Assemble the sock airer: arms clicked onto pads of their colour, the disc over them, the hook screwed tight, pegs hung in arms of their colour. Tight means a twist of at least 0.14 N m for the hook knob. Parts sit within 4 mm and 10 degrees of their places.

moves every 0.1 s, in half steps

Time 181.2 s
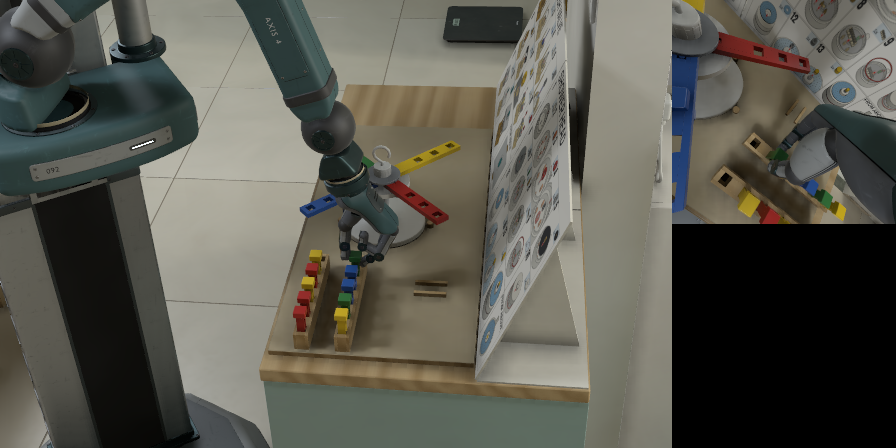C536 R494749571462592504591539487004t516533624i516561625m506544570e451610576

Rm500500497
R500488500
R500466500i501490497m500500497
R499440502
R499416502
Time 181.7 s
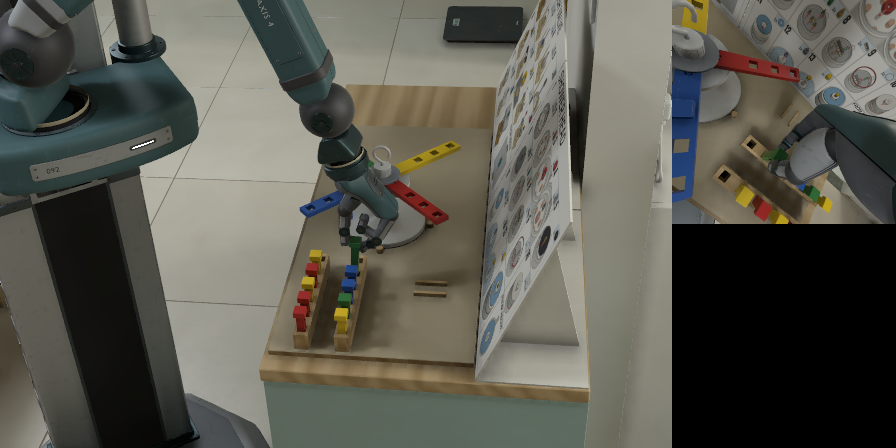C536 R494740571462592504591538487004t516533624i516561625m506544566e447605577

R498400511500498500500m500500497
R496396530500492500500
R490416562500480500500
R486446599498466499500
R483474623498458499500
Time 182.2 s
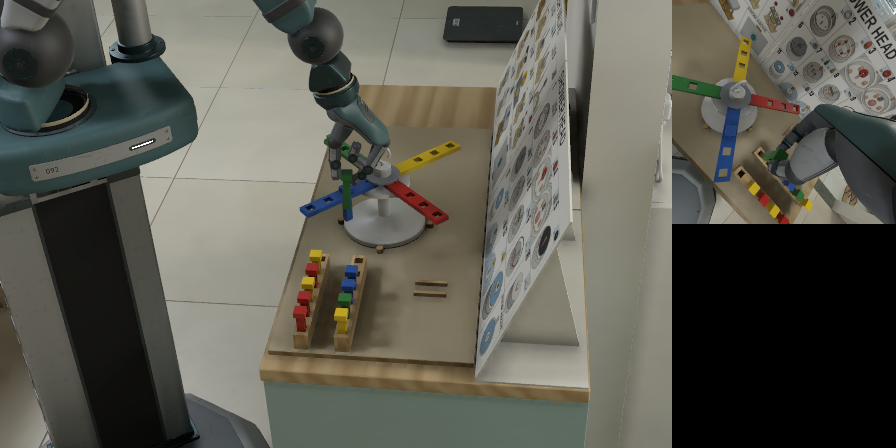C536 R492720587463593496593537503004t516533624i516561625m506544563e431591585

R481492634497456498500
R479498637498454496500
R477500641498454496500
R478502636499456497500
R479504626500460496500
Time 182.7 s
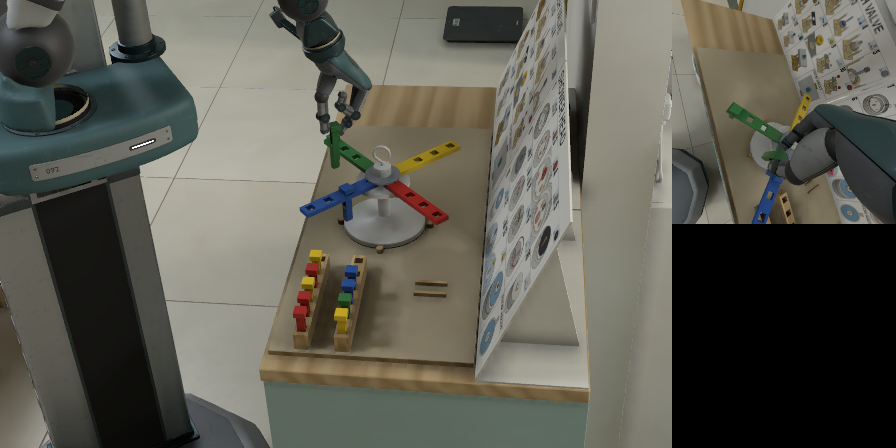C536 R487719620471594480585535540004t516533624i516561625m506544563e427590599

R483508600500470496500
R487514567501480498500
R492514540500490500500
R497508520
hold
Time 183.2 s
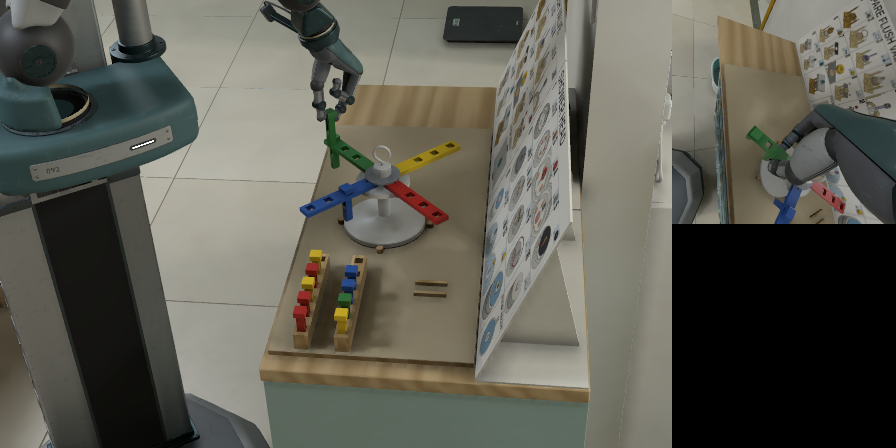C536 R485721631475594477580534550004t516533624i516561625m506544563e428592606

R498500503501500498500
hold
hold
R506502509500498500500
R514504516501498498500
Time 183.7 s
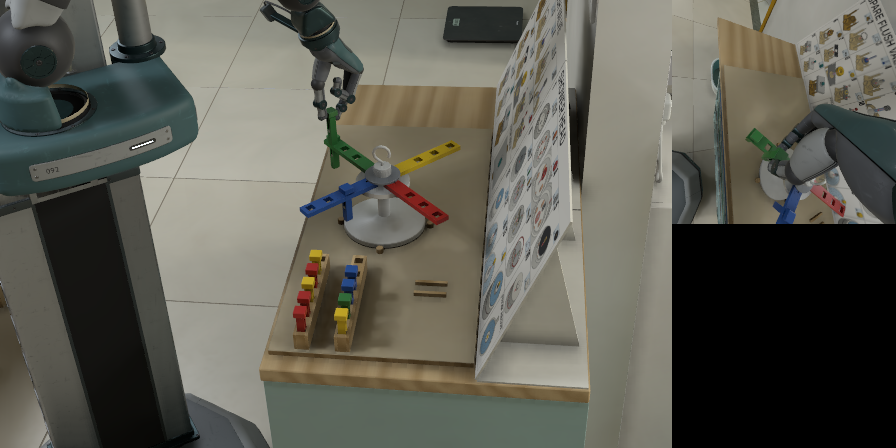C536 R486722633476594477580533551004t516533624i516561625m506544563e428592606

R517504518501498498500
R518504516501498498500
R512508507501498498500
R508512502501500498500
R505512499
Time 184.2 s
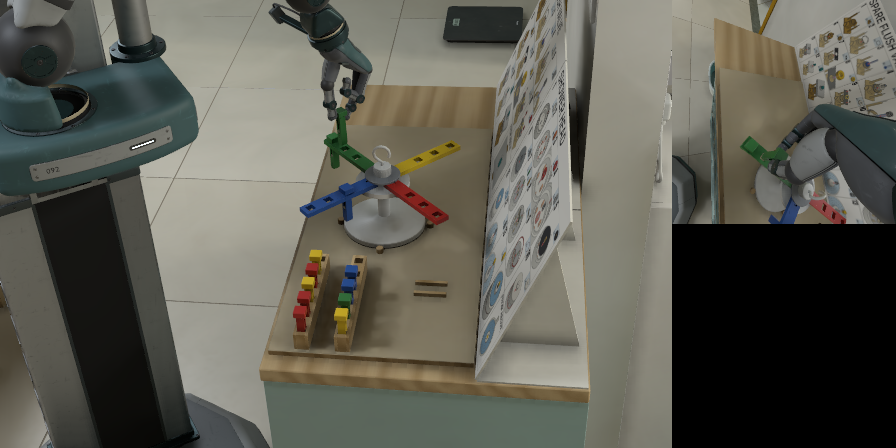C536 R490724635478595477580531552004t516533624i516561625m506544563e431594608

R504510498
R502510497t502509498m500501500
R504510498
R501512498
R500516500
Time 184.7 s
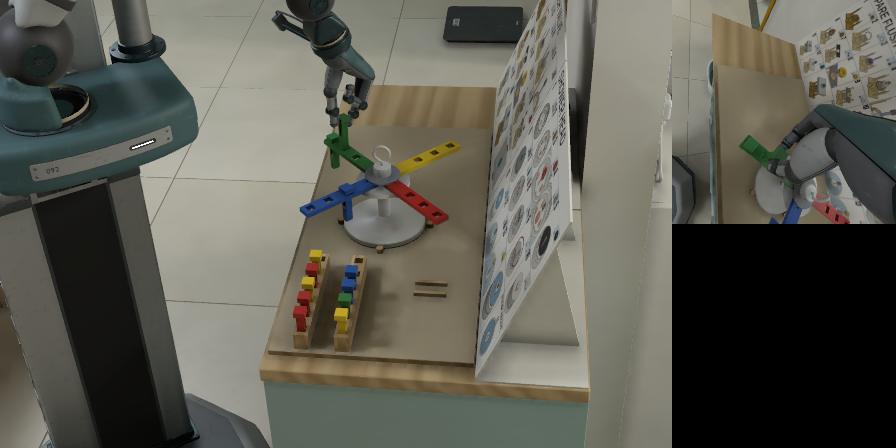C536 R491727635478595477580531552004t517533624i516560625m506545563e434596609

R498526499
R498534499500502500500
R499536497
R501534498
R500522500
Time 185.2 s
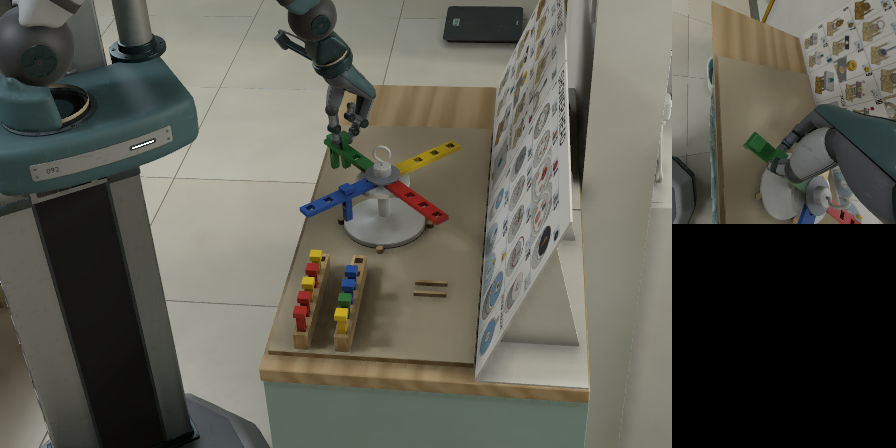C536 R491735635477595477580532551002t517535624i516559625m506545563e439601611

hold
R498500499
hold
Rt500507498i501494498
Rt500502499i500498499
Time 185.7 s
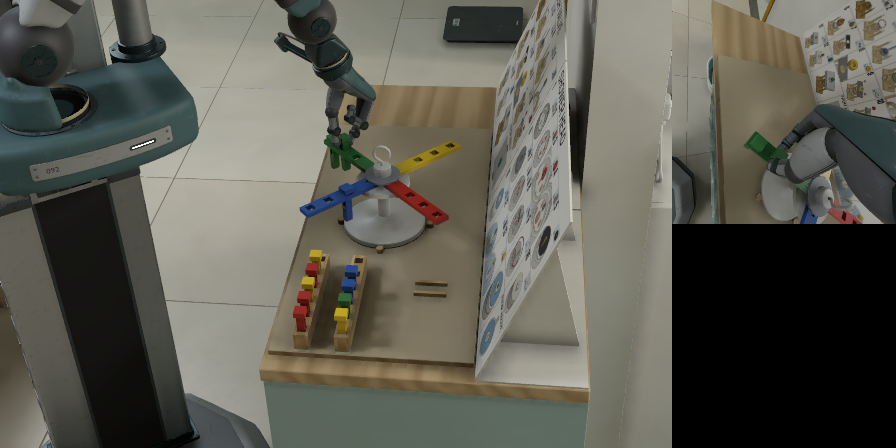C536 R491736635477595477580531551003t517534624i516560625m506545563e439601611

Rt500499500i500501500
Rt500497500i500502500
Rt500496500i500504500
Rt500493500i500508500m500498503
Rt499494500i499509500m500499503
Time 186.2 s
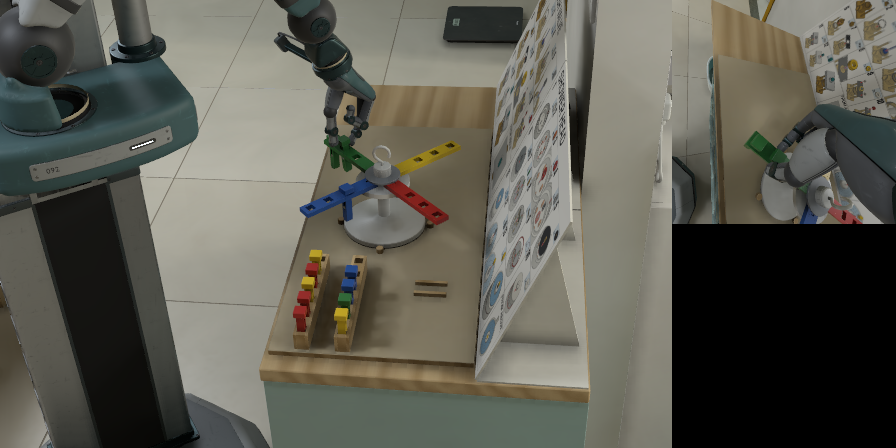C536 R491736635477595477580531551012t516527624i516566625m506544564e439601611

Rt499496500m500499507
Rt499499500i499501500m500499507
Rm500500506
R500498500m500501504
R500486500m500500502
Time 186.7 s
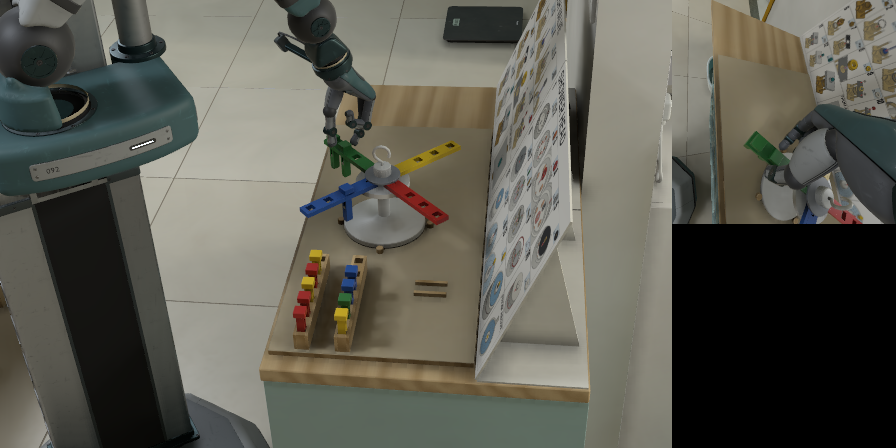C536 R491735635477595477580531551016t515525624i515569625m507543573e439601611

R499472495m500500502
R496464476500506500500
R491464450501516503500
R484474411501528505500
R480488380501538505500
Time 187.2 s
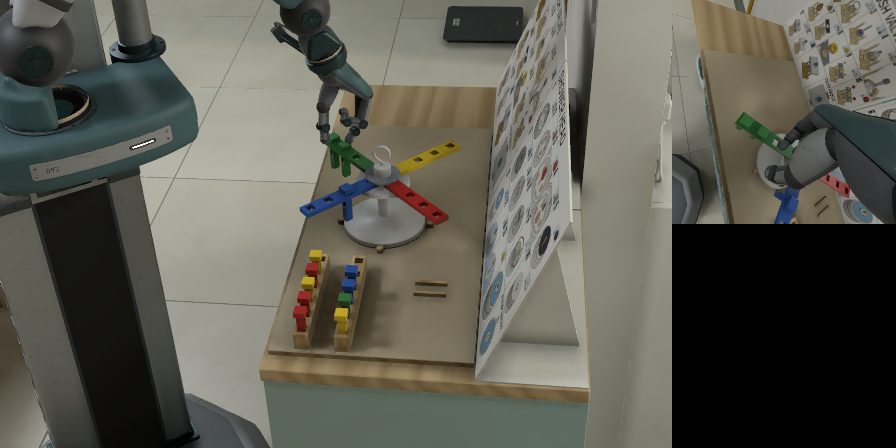C536 R488728621472594482586533539016t515525624i515569625m507543574e434595604

R477496362501544505500
R477498354502548508500
R476500352502550508500
R476506352503550507500
R478528364501546505500
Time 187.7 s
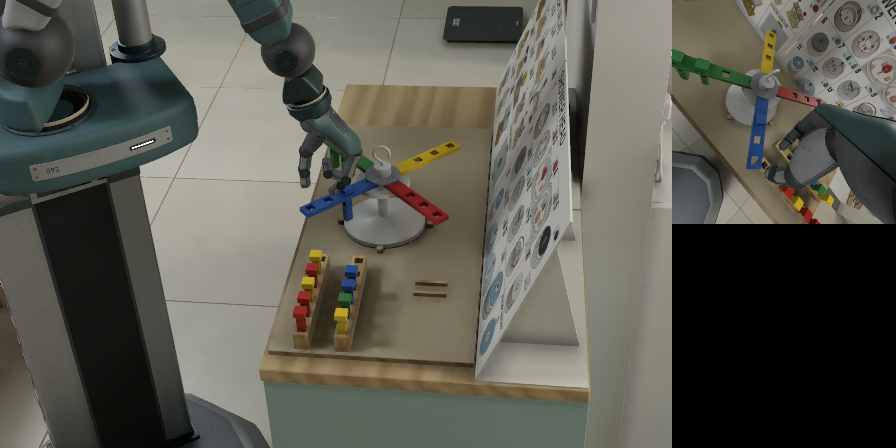C536 R481728586462593499593538499016t515525624i515569625m507543574e431591587

R482554388502538504500
R490578428501524503500
R494590464500510500500
R497578486
R497554493
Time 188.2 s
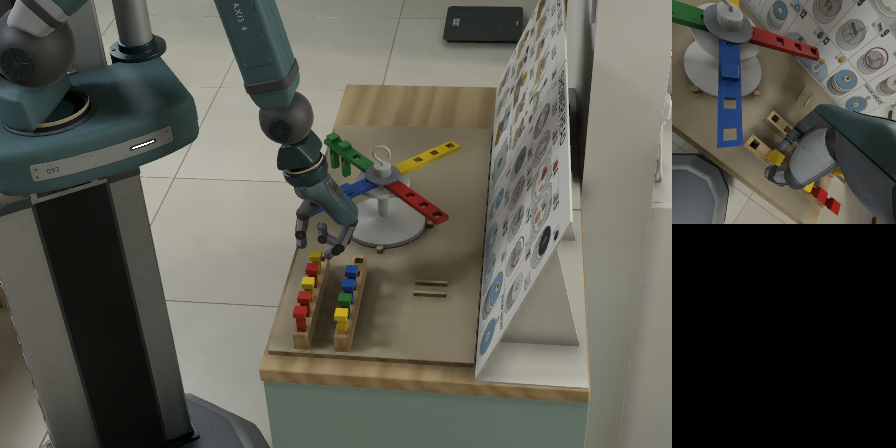C536 R479747574461592505591539485016t515525624i515569625m507543574e445603577

R498528496
hold
hold
hold
R501498498
R502498497
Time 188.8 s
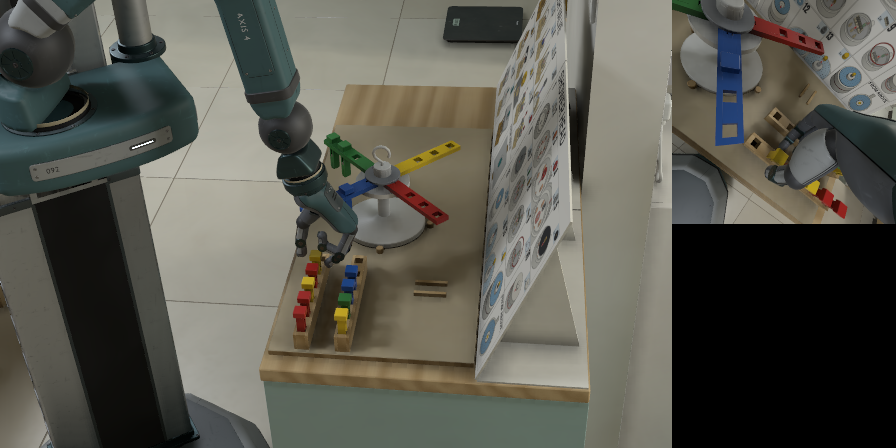C536 R479750574461592505591539485016t515525624i515569625m507543574e447606576

hold
hold
hold
Rt500505500i500496500
hold
Rt500505500i500496500
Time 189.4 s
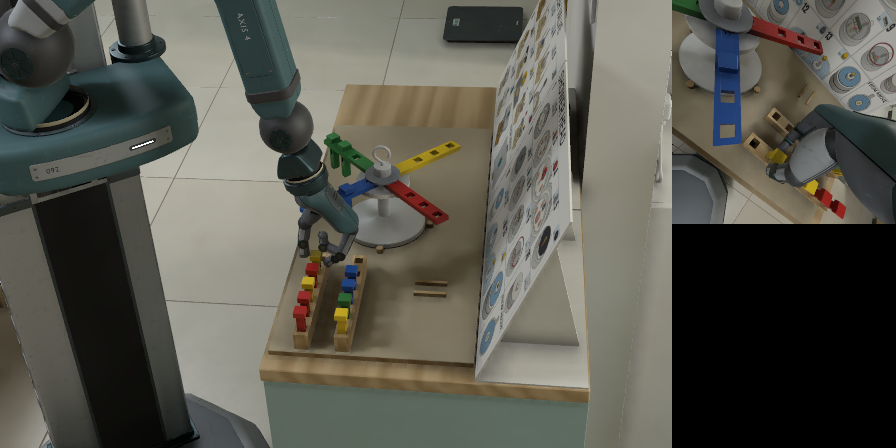C536 R479749573462592505591539485010t515529624i515566625m507543574e447606576

Rt499504500i500496500
Rt499504500i500496500
Rt500504500i501496500
Rt500501500i500499500
Rt501504499i501496499m500500499
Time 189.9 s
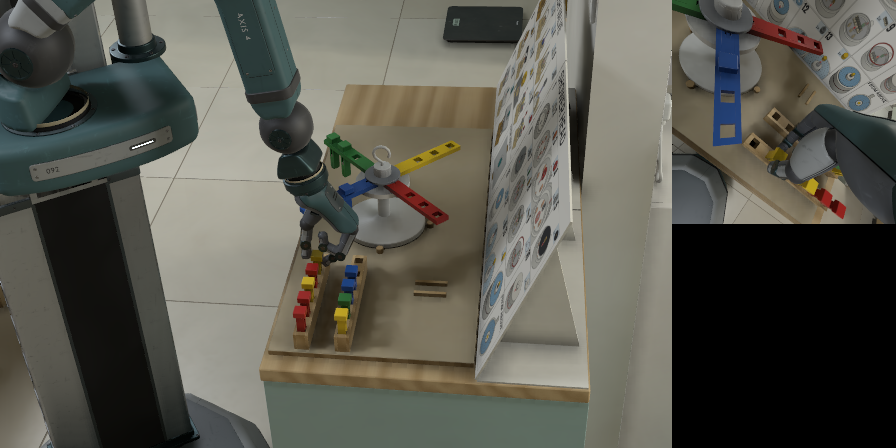C536 R479749573461592505591539485006t515532625i515563626m507543574e447606576

Rt501508498i501493498m500500497
Rt501510497i501490497
Rm500500497
Rt501510497i501490497m500500497
Rm500500497
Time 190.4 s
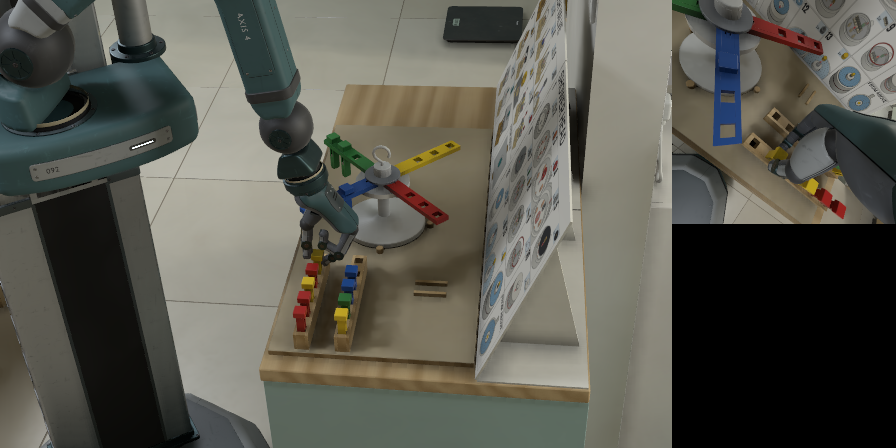C536 R479749573461592505591539485003t515534624i515562625m507543570e447606576

Rm500500497
R500486500m500500497
R500464500
R502436501m500500497
R502412504500498500500
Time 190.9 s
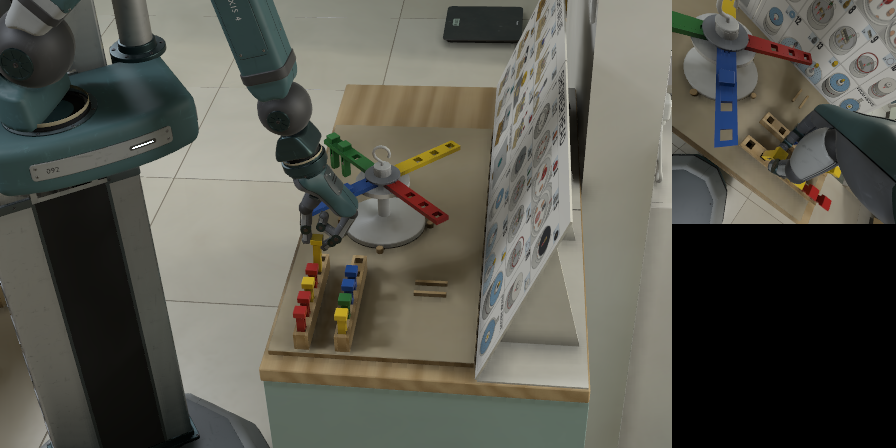C536 R480740573462592505591538485003t515534624i515562625m507544566e442600577

R516402517500490500500
R537410539497480501500m500501498
R558434562497470501500
R574464578496464500500
R581486587497460498500
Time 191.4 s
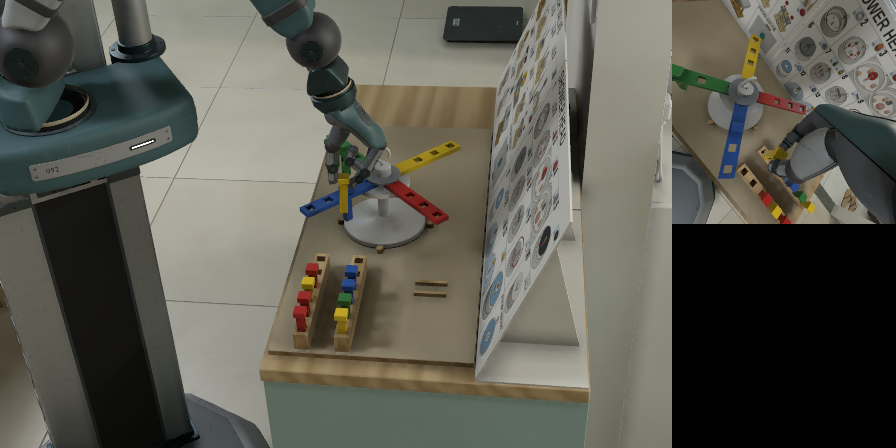C536 R493722587463593493592538507004t515534624i515562625m507545563e432592586

R583496591497462498500
R583498591497464498500
R581500590496464495500
R578500587496466495500
R576498586496470495500
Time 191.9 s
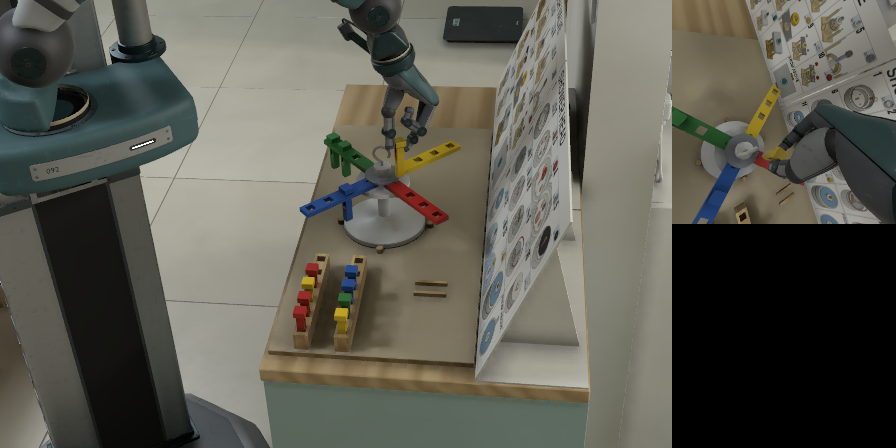C536 R515721609469593478586537535004t515534624i515562625m507545563e443600596

R567498574498474496500
R550500556498482496500
R530500535499488497500
R511500516
R501500505
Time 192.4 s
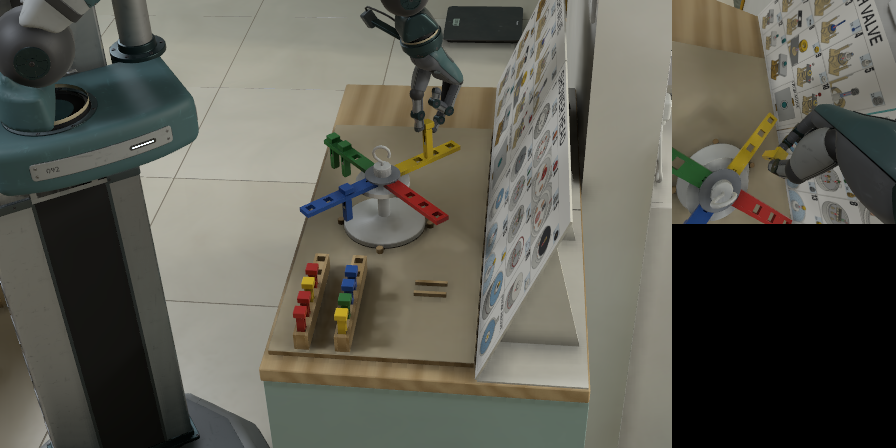C536 R525721619474593473581536545004t515534624i515562625m507545563e448607602

hold
hold
R489502510500498500500
R478504521500494500500
R474504527500492500500
R478504524500494500500
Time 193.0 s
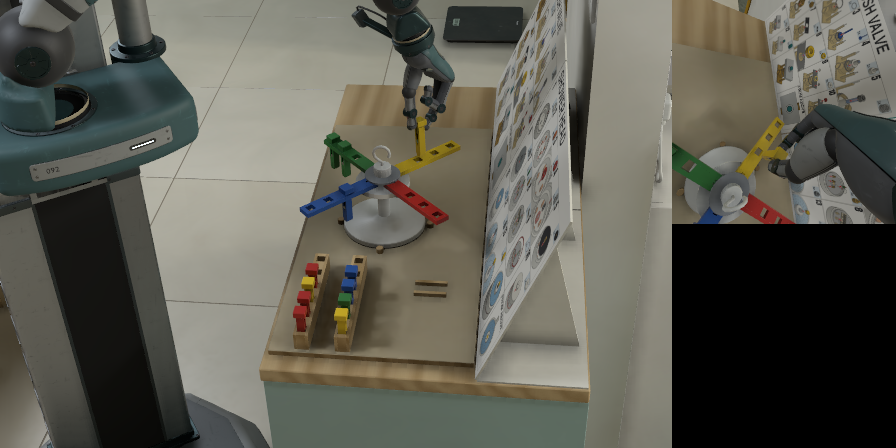C536 R521722623475593472580536548004t515534624i515562625m507545563e447606604

R490508513
R499510502
R504512498
R504510498
R504510498
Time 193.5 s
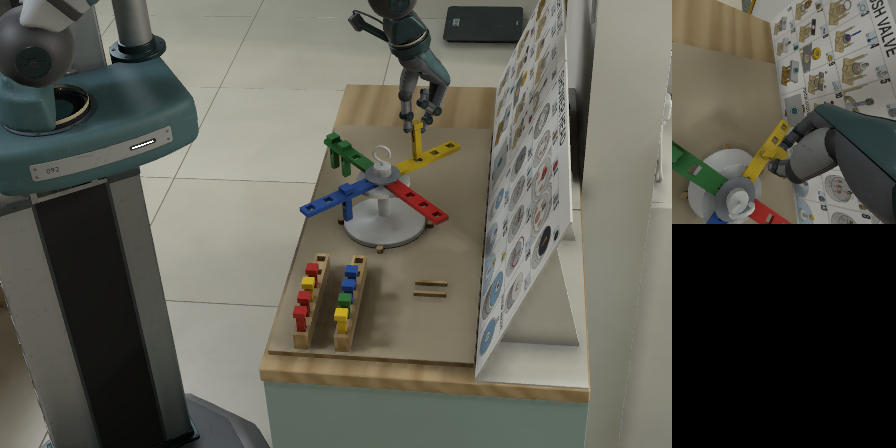C536 R520724624475593472579536549004t515534624i515562625m507545563e448607605

R504510498
R502512497
R499516497
R499524497
R499532497501502498500
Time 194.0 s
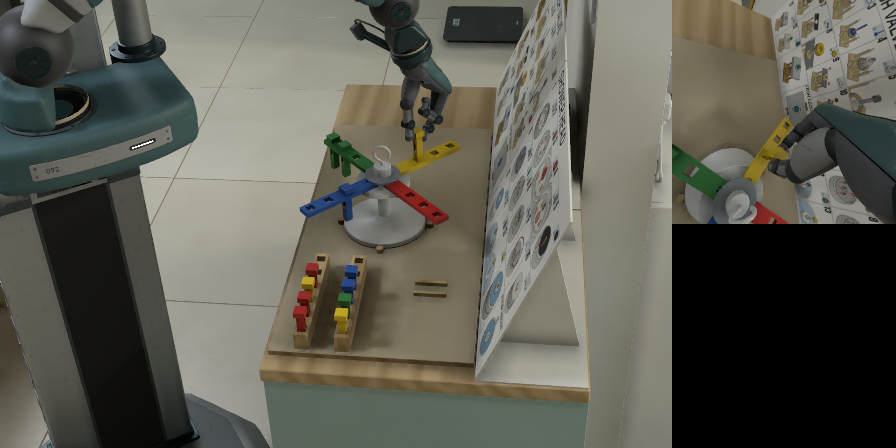C536 R521729623475593472579536549004t515534624i515562625m507545563e450610605

R499536497
R499534497
R501522498500500500500
hold
hold
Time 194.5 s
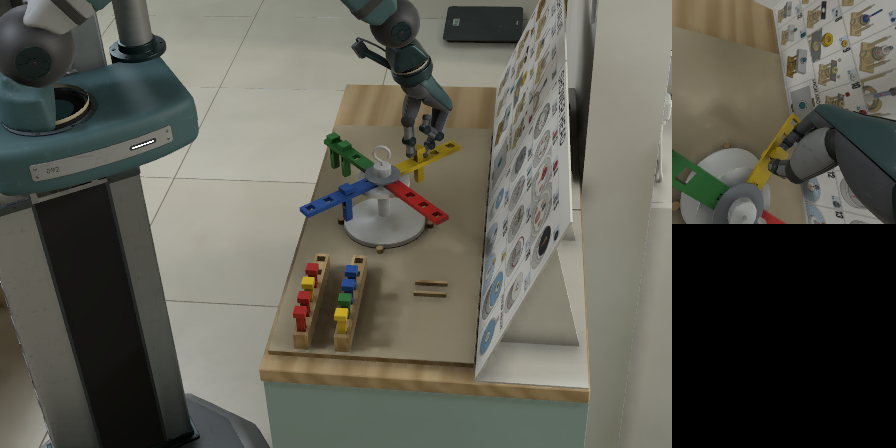C536 R521735623475593472580536548004t515534624i515562625m507545563e453613605

hold
Rt500505499i501495499
Rt500499500i500499500
Rt500498500i500502500
Rt500496500i500504500
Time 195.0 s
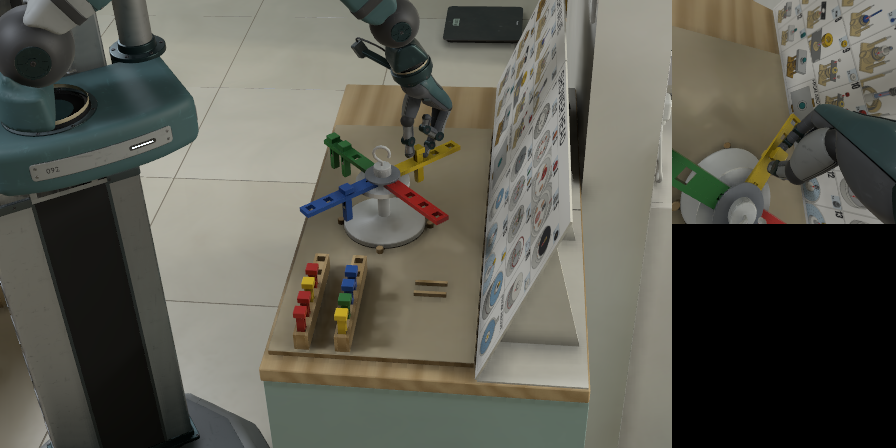C536 R521735623475593472580535548007t515532624i515563625m507545563e452613605

Rt500493500i500507500m500500502
Rt500493500i500508500m500499505
Rt500496500i499508500m499500506
Ri499507501m499500506
Ri499507501m500500506
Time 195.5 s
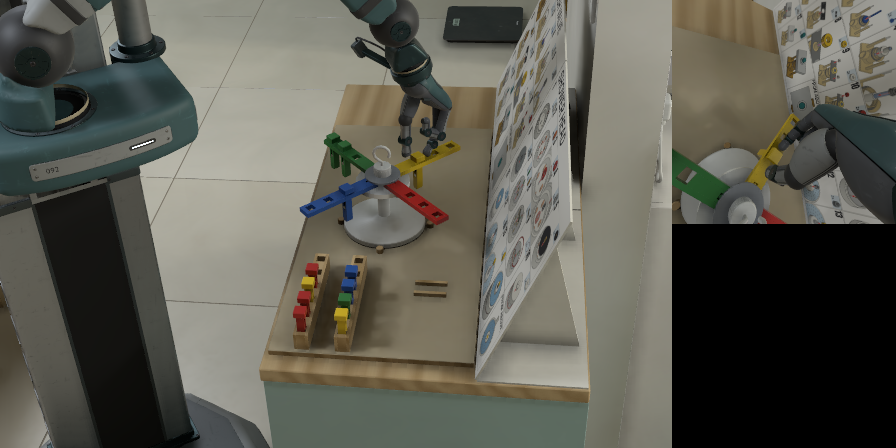C536 R521735623476593473580535548015t515526624i515568625m506544570e452613605

Rm500499504
R500496500m500500502
R500484500i499506501m500500502
R499468497
R498452492500502500500i500497500
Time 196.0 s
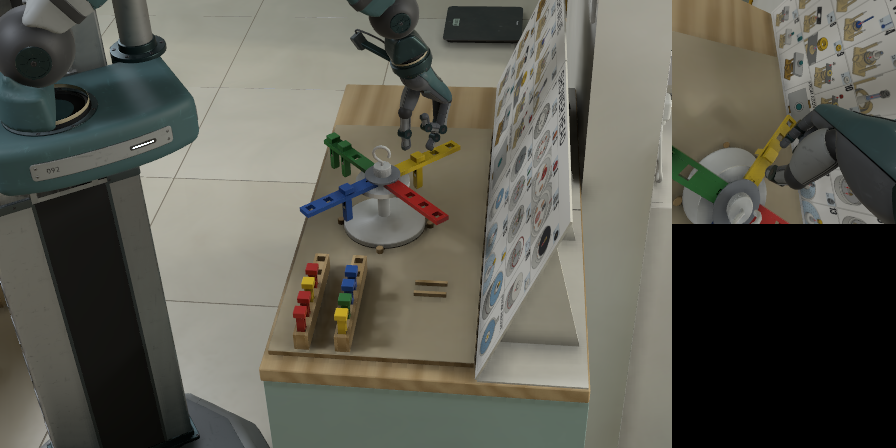C536 R521730622475593473580535548018t515526624i515574626m506543574e451611605

R488444474502508501500i500495500
R475442445501516503500i500495500
R462454416502526504500i500497500
R453476394502534504500
R448492382502536504500
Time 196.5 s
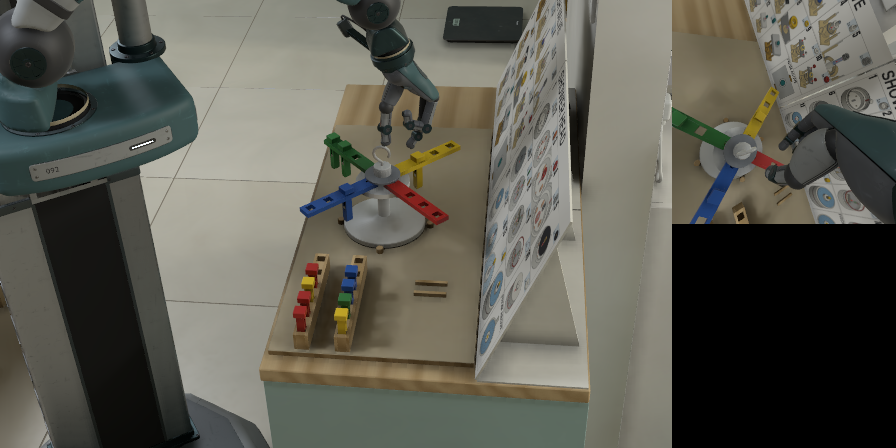C536 R512720604469593481588536531016t515526624i515569626m506543574e442600596

R448498379502538504500i500499500
R447500376502542504500
R445500375503544502500
R448512379503542502500
R451530388503540502500
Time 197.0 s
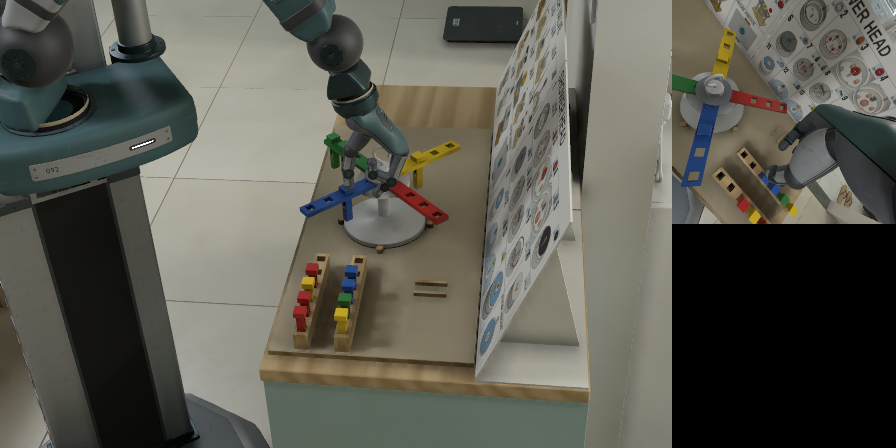C536 R498721573463593497593537497015t515526624i515569626m507543574e435594582

R461558410502532504500
R474586442501518503500
R488598467500508500500
R495594485
R499578495
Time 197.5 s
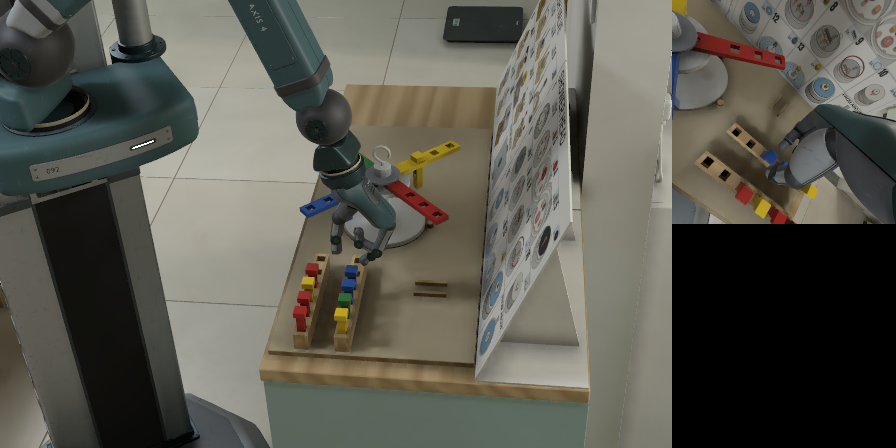C536 R493743563461592503591539485015t515526624i515569626m506543574e445604573

R498558499
R498534499
hold
hold
R500500500
hold
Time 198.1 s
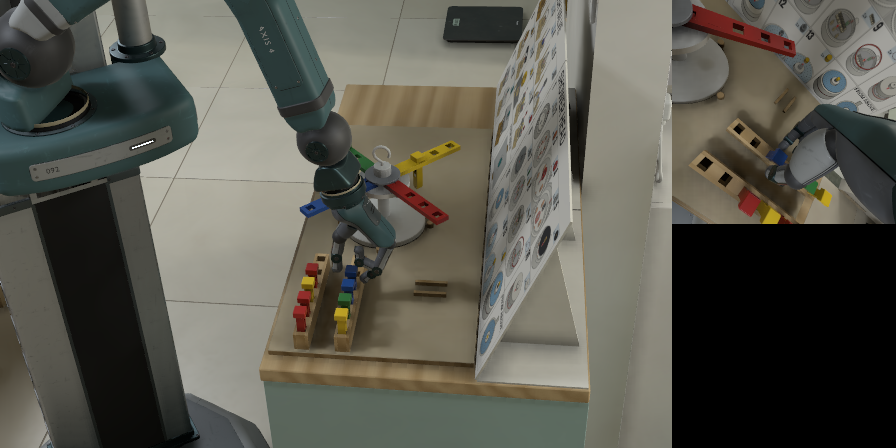C536 R493749563462592503591538485015t515526624i515569626m506543574e450610572

Rt500505500i500494500
hold
Rt500505500i500493500
Rt500504500i501493500
Rt500504500i501493500
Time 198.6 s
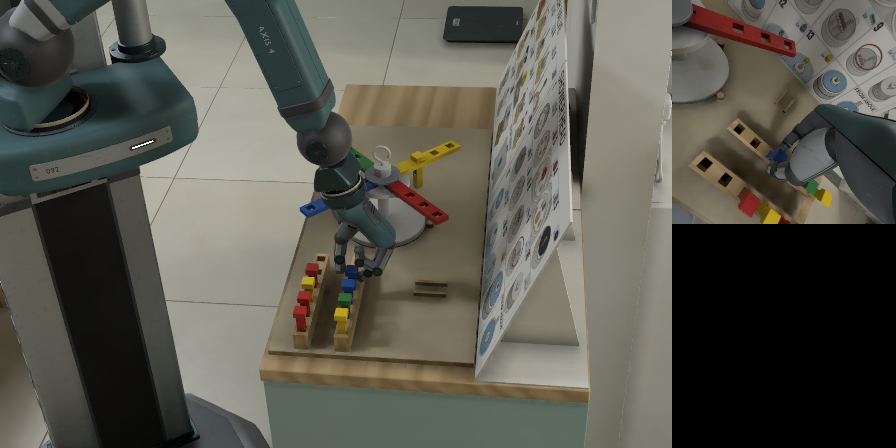C536 R493750563462592503591538485007t515531625i515562626m506543574e450610572

Rt500501499i500497499
Rt501506498i501494497m500500499
Rt501510497i502491496m500500497
Rt501511497i502490497
Rm500500497
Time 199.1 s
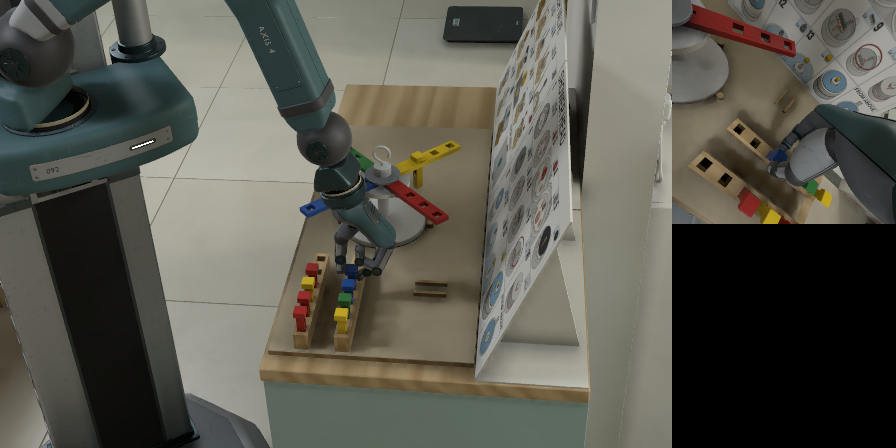C536 R493750563462592503591538485005t515532624i516559625m507544572e450610572

Rm500500497
Rm500500497
R500488500m500500497
R500466500
R498454499502502501500m500500497
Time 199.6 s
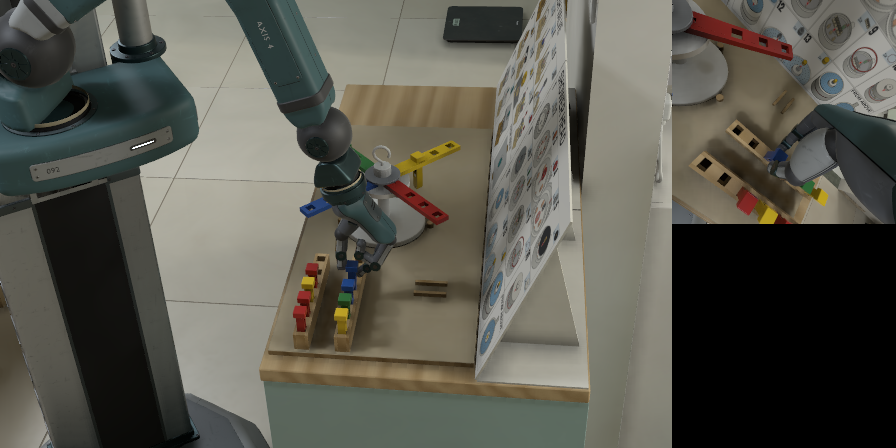C536 R493746563462592503591538485005t515532624i516559626m507544568e448608572

R497456501502506501500
R499462502507524504500m500500497
R500466504515552507500
R498470508520576510500m500501497
R494478510520590513500
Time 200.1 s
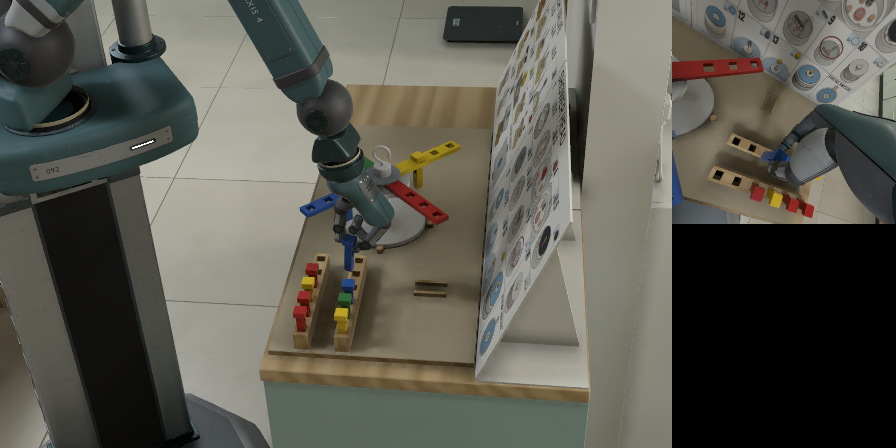C536 R493736565463589525579545459005t515532624i516559626m507544564e442602573

R489482514519598514500
R487482518516600517500
R484482523513596517500
R483482527507594519500
R483480532505592519500
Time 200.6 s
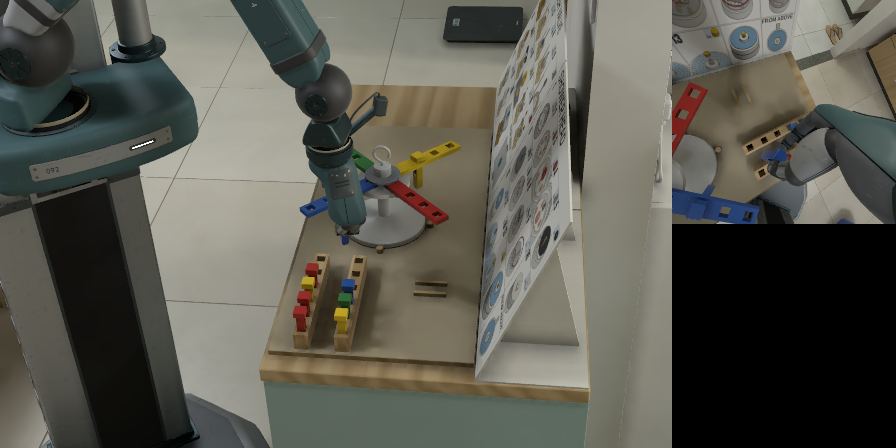C536 R490731572490580559514560421005t515532624i516559626m507545563e439599575

R485478536502590520500
R488478539496586521500
R487476544494584522500
R491476546488580523500
R493476550484576523500
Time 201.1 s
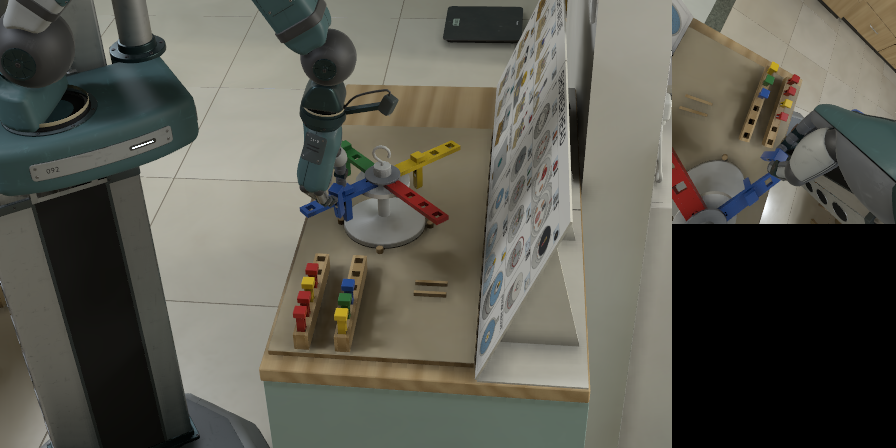C536 R488725582521584550443552437005t515532624i516559626m507545563e436595583

R497478543484566518500
R498482534484548514500
R498490518489530510500
R500496504t502510498
hold
